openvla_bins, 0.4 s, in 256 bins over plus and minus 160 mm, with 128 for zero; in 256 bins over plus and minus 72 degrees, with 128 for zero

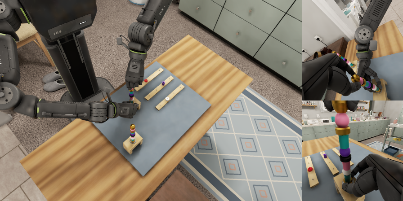R -85 16 913, 9 -17 98, 98 20 -5, 8, tips 17 23 104, 14 49 104, 5 38 52, -8 36 47, -18 35 43. L -77 -62 794, -6 49 87, 20 -85 49, 5, tips 13 -27 104, 13 -53 105, 5 -37 55, -8 -34 50, -18 -33 45. Base. Camera 892, 7 -49 -87

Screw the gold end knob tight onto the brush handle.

128 128 128 128 128 128 0 128 128 128 128 128 128 128 128 128 128 128 128 128 128 128 128 129 128 122 167 196 0 128 129 129 127 127 129 128 127 127 128 127 127 128 127 128 128 128 128
